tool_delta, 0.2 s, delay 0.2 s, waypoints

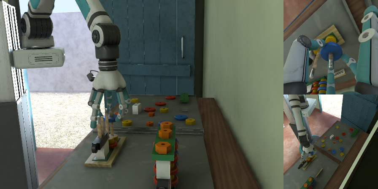R -107 249 820, 0 100 0, 99 0 -15, 51, tips 0 -33 146, 100 -32 140, 20 28 146, -20 27 146, -89 -29 145. Base. Camera 358, -1 22 98, 100 3 0

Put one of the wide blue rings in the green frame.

R499500547500500500485t500508497i500500500m496493497r504494498l499499500 B500501500
